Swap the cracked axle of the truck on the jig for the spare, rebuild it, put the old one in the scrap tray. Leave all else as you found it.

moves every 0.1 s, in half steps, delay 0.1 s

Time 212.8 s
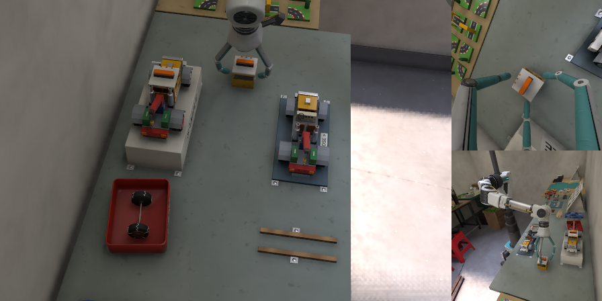C552 R519738507506592538486538409083t500453700i541524700m459524700e599641473

R503536497
hold
R501508496
hold
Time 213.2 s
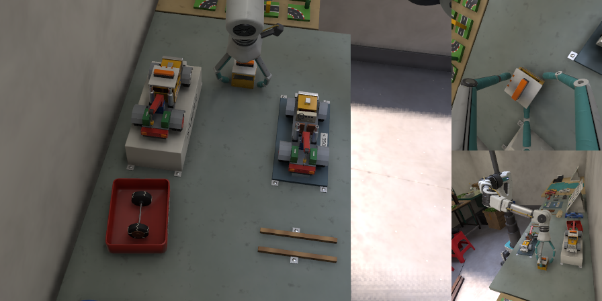C552 R520745507506592538486538409083t500453700i541524700m459524700e598645472

Rt500503500i498498500m502498500
Rt500505500i496497500m504497500
hold
Rt500505500i495498500m505498500
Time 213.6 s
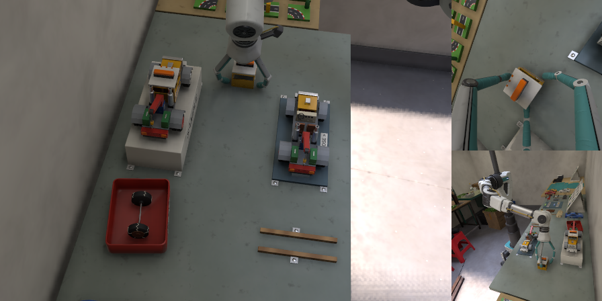C552 R519746507506592538486538409078t500455700i540523700m461522700e598645472

Rt500505500i495498500m505498500
Rt500501500i495498500m505498500
Ri495497500m504497500
Rt500502499i499499499m501499499
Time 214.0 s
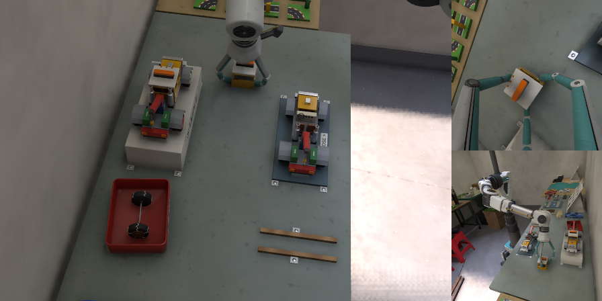C552 R519746507506592538486538409067t500459700i534520700m466520700e598645472

Rt500510498i490494498m510494498
Rt500518496i480489495m520489495
Rt500521495i474485493m526485493
Rt500518496i474487493m526487493
Rt500516497m527487493
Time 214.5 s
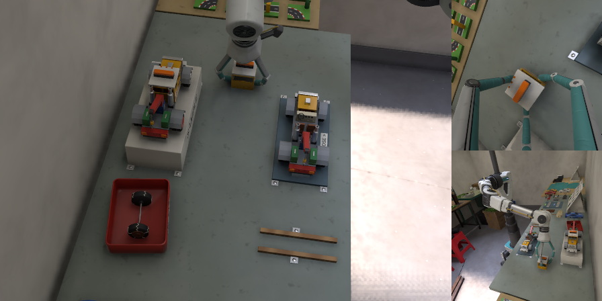C552 R519746507506592538486538409060t500465698i532517699m468517699e598645472

Ri473489493m527489493
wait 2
R501486496t500514498i472490493m528490493
R501470496
R505440493
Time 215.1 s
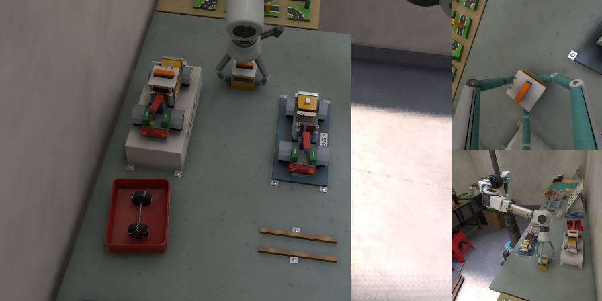C552 R519745507506592538486538409058t500467698i532518699m468518699e598645472

R510412487t500512497i473490493m527490493
R524392469
R537390450
R554408425t500511498i472491493m528490493
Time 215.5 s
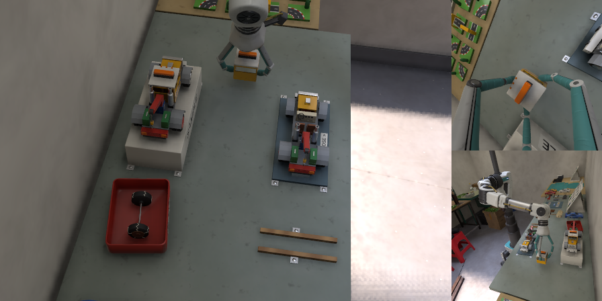C552 R521733505506592538486538409058t500468698i532518699m468518699e601639474

R570432407e556454527
R579458394i472492493m528491493
R584476389498498499500
R585488386
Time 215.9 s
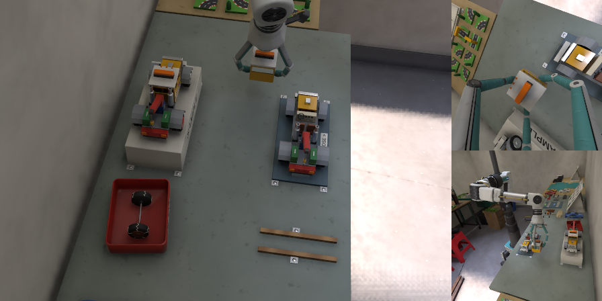C552 R531723492505592538486539409058t500468698i532519699m468519699e610631479

R586494384t500510498m529492493
R585498386
R582500388e522494509
R573504400
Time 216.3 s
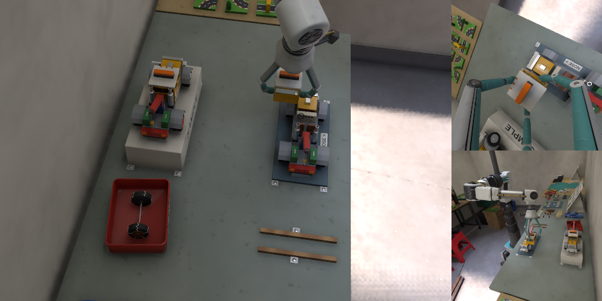C552 R544723475505592538487538409058t500469698i532519699m468520699e617629481

R562508417t500508499i471492493m529492493
R543514442
R525518465
R511514483i471493492
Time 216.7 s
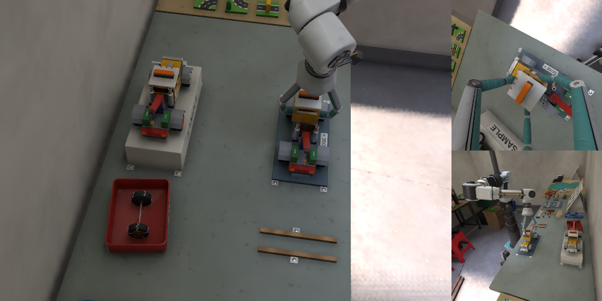C552 R553725462505592538487538408058t500469698i532520699m468520699e619629482

hold
Rt500507498m529492492
hold
Rt500506499m530493493
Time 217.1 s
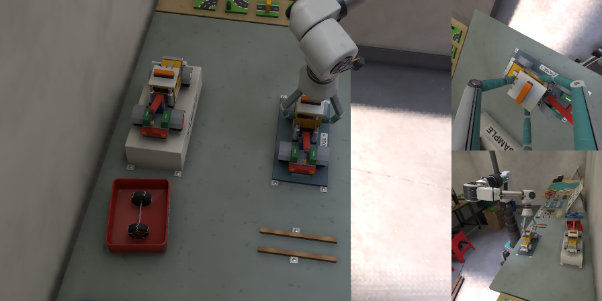C552 R553726461506593537487538408059t500469698i532521699m468520699e618630482

Rm530493492
hold
R501500498i470493493
R501506498499498502500
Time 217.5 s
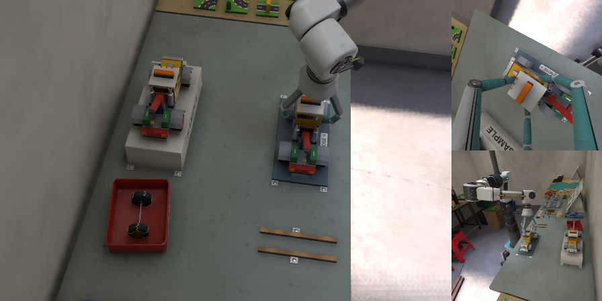C552 R553726461506593537487538408059t500469698i532521699m468521699e618630482

R501516498
R501524498
R503528497
R501528496
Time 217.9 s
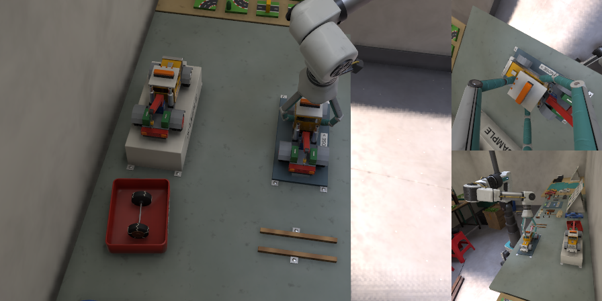C552 R553729462505593537487537408059t500469698i532521699m468521699e619631482

R501522496
R501514498t500505499
R501510498
R501508496
